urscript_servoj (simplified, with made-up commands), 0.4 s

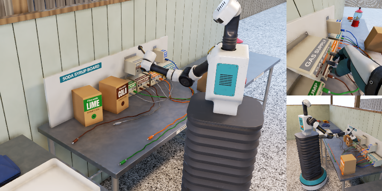R joints 35 28 60 -22 -76 115, 552 -611 210, 52 -24 -82, -41 -91 0, 12, tips 15 28 124, 15 66 126, 6 43 74, -10 40 66, -22 39 60. Torso joints 433. Base. Camera -4 1452 1053, 24 -87 -44, -96 -27 1
servoj([0.6177, 0.4890, 1.0549, -0.3770, -1.3253, 2.0063])
rq_move(223)
set_thumb([0.015, 0.028, 0.124])
set_index([0.015, 0.066, 0.126])
set_middle([0.006, 0.043, 0.074])
set_ring([-0.010, 0.040, 0.066])
set_little([-0.022, 0.039, 0.060])
set_torso([0.433])
set_base([0.000, 0.000, 0.0000])

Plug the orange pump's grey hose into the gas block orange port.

servoj([0.5353, 0.5027, 1.1527, -0.3508, -1.3590, 2.0240])
rq_move(224)
set_index([0.015, 0.066, 0.125])
set_little([-0.022, 0.039, 0.059])
set_base([0.000, 0.000, -0.0002])
